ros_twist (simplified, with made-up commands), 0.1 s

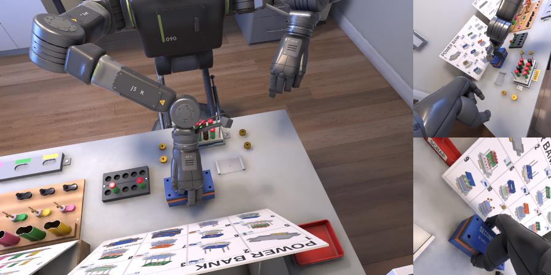R 607 -63 30, 0 -20 -98, 100 2 0, 52, tips 15 11 124, 24 78 125, 7 78 125, -10 43 56, -22 42 51. L 444 202 187, 0 0 -100, -84 54 0, 15, tips 15 -26 124, 15 -68 125, 7 -43 74, -10 -40 66, -21 -39 60. Base. Camera 899 -52 669, -57 8 -82, 19 98 -3

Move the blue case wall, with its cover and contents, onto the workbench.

right_twist: {linear: {x: -0.001, y: 0.000, z: -0.005}, angular: {x: 0.00, y: 0.00, z: 0.00}}
right_gripper: {position: 0.037}
right_thumb: {thumb_x: -0.007, thumb_y: -0.110, thumb_z: 0.030}
right_index: {index_x: 0.002, index_y: 0.059, index_z: 0.015}
right_middle: {middle_x: 0.004, middle_y: 0.055, middle_z: 0.020}
right_ring: {ring_x: 0.000, ring_y: 0.000, ring_z: 0.000}
right_little: {little_x: 0.000, little_y: 0.000, little_z: 0.000}
left_twist: {linear: {x: 0.000, y: 0.000, z: 0.000}, angular: {x: 0.00, y: 0.00, z: 0.00}}
left_gripper: {position: 0.011}
left_thumb: {thumb_x: 0.001, thumb_y: -0.021, thumb_z: -0.005}
left_index: {index_x: 0.001, index_y: 0.014, index_z: -0.004}
left_middle: {middle_x: 0.000, middle_y: 0.000, middle_z: 0.000}
left_ring: {ring_x: 0.000, ring_y: 0.000, ring_z: 0.000}
left_little: {little_x: 0.000, little_y: 0.000, little_z: 0.000}
cmd_vel: {linear: {x: 0.000, y: 0.000}, angular: {z: 0.00}}
